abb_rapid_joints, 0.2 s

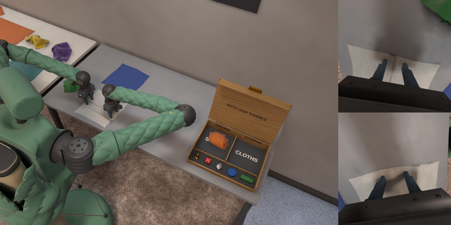R joints 84 38 -102 125 -103 80 5, 569 -59 813, 0 0 -100, -99 11 0, 50. L joints 89 47 -107 126 -102 76 -15, 591 141 813, 0 0 -100, 99 -11 0, 41. Torso joints 624. Base. Camera -353 -814 2258, 58 23 -78, 42 -91 4
T_ROB_R: MoveAbsJ [84.2,38.3,-102.1,125.4,-103.4,80.0,4.9], vmax, fine, tool0;
T_ROB_R: g_MoveTo 49.5;
T_ROB_L: MoveAbsJ [88.8,46.6,-107.1,125.6,-101.9,75.8,-15.4], vmax, fine, tool0;
T_ROB_L: g_MoveTo 40.7;
Set_torso [623.9];
Set_base [0.0,0.0,0.0];

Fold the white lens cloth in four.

T_ROB_R: MoveAbsJ [84.1,38.3,-102.1,125.4,-103.4,79.9,4.9], vmax, fine, tool0;
T_ROB_R: g_MoveTo 49.6;
T_ROB_L: MoveAbsJ [88.7,46.6,-107.2,125.5,-102.0,75.7,-15.4], vmax, fine, tool0;
T_ROB_L: g_MoveTo 49.7;
